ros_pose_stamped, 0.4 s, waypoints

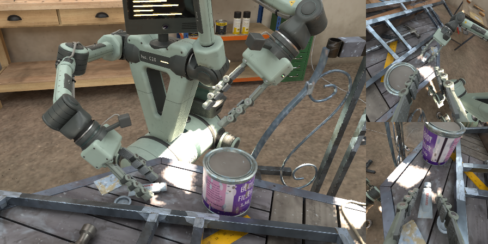R 537 319 22, -33 59 -73, 87 49 0, 48. L 423 431 200, 47 -47 -74, -21 -88 43, 39. Camera 909 682 505, -70 -49 -52, -58 82 0
right_pose: {position: {x: 0.5373, y: 0.3190, z: 0.0218}, orientation: {x: -0.468, y: -0.804, z: -0.186, w: 0.315}}
right_gripper: {position: 0.0475}
left_pose: {position: {x: 0.4225, y: 0.4308, z: 0.1999}, orientation: {x: 0.933, y: -0.045, z: 0.263, w: 0.241}}
left_gripper: {position: 0.0385}

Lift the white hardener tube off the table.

right_pose: {position: {x: 0.5373, y: 0.3190, z: 0.0218}, orientation: {x: -0.472, y: -0.801, z: -0.187, w: 0.318}}
right_gripper: {position: 0.0076}
left_pose: {position: {x: 0.4223, y: 0.4313, z: 0.2001}, orientation: {x: 0.934, y: -0.043, z: 0.262, w: 0.241}}
